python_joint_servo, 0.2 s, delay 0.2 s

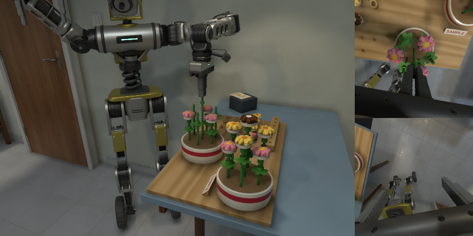R joints -25 141 52 81 -46 107 -148, 401 -268 552, 0 0 -100, 0 -100 0, 110. L joints 104 45 -102 90 -80 88 92, 489 237 279, 0 0 -100, 75 -66 0, 7. Torso joints 474. Base. Camera 1354 -16 572, -90 16 -40, 19 98 -4
right.servo_j([-0.437, 2.459, 0.906, 1.407, -0.802, 1.876, -2.591])
right.gripper.move(0.110)
left.servo_j([1.808, 0.792, -1.783, 1.574, -1.404, 1.533, 1.605])
left.gripper.move(0.007)
torso.move(0.474)
base.move(0.000, 0.000, 0.000)

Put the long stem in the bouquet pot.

right.servo_j([-0.437, 2.459, 0.906, 1.406, -0.802, 1.877, -2.591])
left.servo_j([1.774, 0.790, -1.827, 1.581, -1.427, 1.464, 1.610])
left.gripper.move(0.004)
